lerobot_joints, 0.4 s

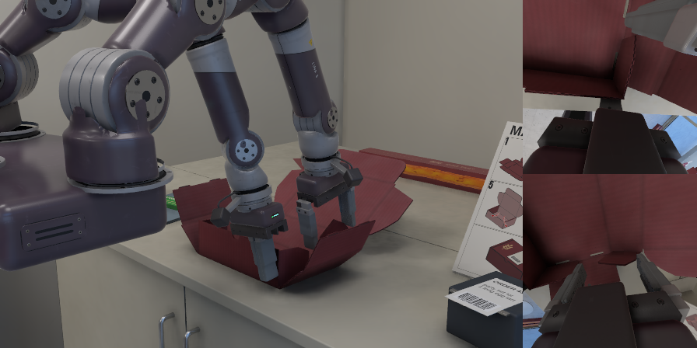R joints -10 49 18 86 -5 16 -76, 532 -112 76, 20 1 -98, 98 2 20, 94. L joints -42 46 30 86 14 8 29, 381 -106 34, 12 -15 -98, 1 -99 15, 0. Torso joints 886. Base. Camera -343 -918 486, 64 73 -25, 75 -66 -1
{"right_j1.pos": -10.0, "right_j2.pos": 48.7, "right_j3.pos": 17.7, "right_j4.pos": 86.4, "right_j5.pos": -5.1, "right_j6.pos": 15.9, "right_j7.pos": -76.5, "right_grip.pos": 100, "left_j1.pos": -41.6, "left_j2.pos": 45.6, "left_j3.pos": 30.1, "left_j4.pos": 86.1, "left_j5.pos": 14.3, "left_j6.pos": 7.7, "left_j7.pos": 28.8, "left_grip.pos": 0, "t1.pos": 886.0, "forward.pos": 0.0, "left.pos": 0.0, "turn_left.pos": 0.0}

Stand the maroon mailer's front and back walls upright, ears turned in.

{"right_j1.pos": -10.1, "right_j2.pos": 47.2, "right_j3.pos": 17.3, "right_j4.pos": 88.7, "right_j5.pos": -0.1, "right_j6.pos": 24.7, "right_j7.pos": -81.3, "right_grip.pos": 100, "left_j1.pos": -41.4, "left_j2.pos": 45.9, "left_j3.pos": 29.8, "left_j4.pos": 86.0, "left_j5.pos": 13.6, "left_j6.pos": 7.4, "left_j7.pos": 29.3, "left_grip.pos": 0, "t1.pos": 885.6, "forward.pos": -0.1, "left.pos": 0.0, "turn_left.pos": 0.0}
